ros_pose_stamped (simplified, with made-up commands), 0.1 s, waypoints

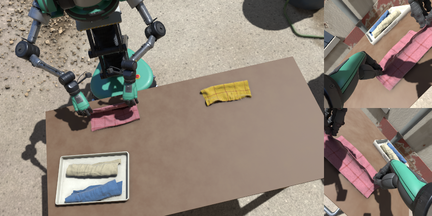R 629 -119 876, 9 3 -100, 96 28 10, 0, tips 13 41 125, 22 49 125, 4 51 126, -12 47 122, -28 49 109. L 629 100 876, 9 -3 -100, -95 28 -9, 0, tips 15 -42 126, 21 -53 127, 3 -52 127, -12 -47 122, -27 -49 109. Base. Camera 1298 234 2154, -42 2 -91, 20 98 -7
right_pose: {position: {x: 0.6293, y: -0.1185, z: 0.8765}, orientation: {x: 0.601, y: 0.798, z: 0.039, w: 0.030}}
right_gripper: {position: 0.0000}
right_thumb: {thumb_x: 0.0133, thumb_y: 0.0411, thumb_z: 0.1248}
right_index: {index_x: 0.0220, index_y: 0.0487, index_z: 0.1251}
right_middle: {middle_x: 0.0037, middle_y: 0.0512, middle_z: 0.1260}
right_ring: {ring_x: -0.0122, ring_y: 0.0474, ring_z: 0.1219}
right_little: {little_x: -0.0276, little_y: 0.0489, little_z: 0.1092}
left_pose: {position: {x: 0.6292, y: 0.1001, z: 0.8758}, orientation: {x: -0.597, y: 0.801, z: -0.037, w: 0.027}}
left_gripper: {position: 0.0000}
left_thumb: {thumb_x: 0.0148, thumb_y: -0.0417, thumb_z: 0.1259}
left_index: {index_x: 0.0212, index_y: -0.0533, index_z: 0.1265}
left_middle: {middle_x: 0.0033, middle_y: -0.0516, middle_z: 0.1267}
left_ring: {ring_x: -0.0124, ring_y: -0.0468, ring_z: 0.1219}
left_little: {little_x: -0.0272, little_y: -0.0487, little_z: 0.1092}
base: {forward: 0.0000, left: 0.0000, turn_left: 0.000}

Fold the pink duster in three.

right_pose: {position: {x: 0.6552, y: -0.1187, z: 0.8590}, orientation: {x: 0.601, y: 0.799, z: 0.014, w: 0.012}}
right_thumb: {thumb_x: 0.0161, thumb_y: 0.0566, thumb_z: 0.1194}
right_index: {index_x: 0.0204, index_y: 0.0404, index_z: 0.1225}
right_middle: {middle_x: 0.0046, middle_y: 0.0470, middle_z: 0.1238}
right_little: {little_x: -0.0276, little_y: 0.0492, little_z: 0.1092}
left_pose: {position: {x: 0.6533, y: 0.0998, z: 0.8579}, orientation: {x: -0.598, y: 0.801, z: -0.013, w: 0.009}}
left_thumb: {thumb_x: 0.0165, thumb_y: -0.0599, thumb_z: 0.1199}
left_index: {index_x: 0.0199, index_y: -0.0403, index_z: 0.1221}
left_middle: {middle_x: 0.0042, middle_y: -0.0446, middle_z: 0.1233}
left_ring: {ring_x: -0.0124, ring_y: -0.0477, ring_z: 0.1215}
left_little: {little_x: -0.0271, little_y: -0.0487, little_z: 0.1092}
base: {forward: 0.0003, left: -0.0001, turn_left: 0.000}
